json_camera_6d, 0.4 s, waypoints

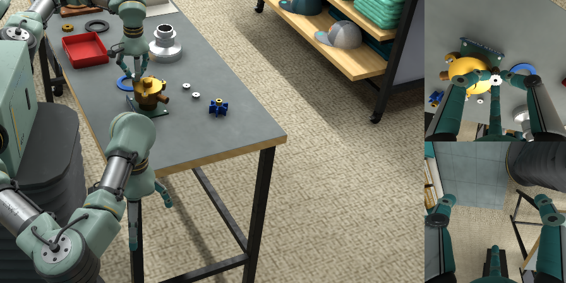R -169 164 1305, -5 76 64, -3 -64 76, 142, tips 0 -82 147, 71 41 147, -71 41 147. L -245 -212 1877, -5 77 64, -98 -18 13, 20, tips 0 18 146, 15 -9 146, -16 -9 146. Base. Camera 1162, 5 -76 -64
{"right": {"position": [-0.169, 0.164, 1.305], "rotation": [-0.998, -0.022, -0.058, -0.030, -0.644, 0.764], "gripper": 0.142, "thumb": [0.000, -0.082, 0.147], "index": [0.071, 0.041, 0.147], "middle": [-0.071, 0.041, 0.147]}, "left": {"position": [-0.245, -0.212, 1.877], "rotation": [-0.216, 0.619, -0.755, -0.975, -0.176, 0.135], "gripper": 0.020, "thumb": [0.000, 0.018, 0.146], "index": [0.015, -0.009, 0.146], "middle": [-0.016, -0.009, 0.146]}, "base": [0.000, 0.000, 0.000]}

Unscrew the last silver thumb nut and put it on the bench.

{"right": {"position": [-0.169, 0.164, 1.305], "rotation": [-0.998, -0.022, -0.057, -0.030, -0.645, 0.764], "gripper": 0.142, "thumb": [0.000, -0.082, 0.147], "index": [0.071, 0.041, 0.147], "middle": [-0.071, 0.041, 0.147]}, "left": {"position": [-0.245, -0.213, 1.877], "rotation": [-0.191, 0.626, -0.756, -0.980, -0.161, 0.114], "gripper": 0.005, "thumb": [0.000, 0.016, 0.145], "index": [0.011, -0.008, 0.144], "middle": [-0.012, -0.006, 0.144]}, "base": [0.000, 0.000, 0.000]}
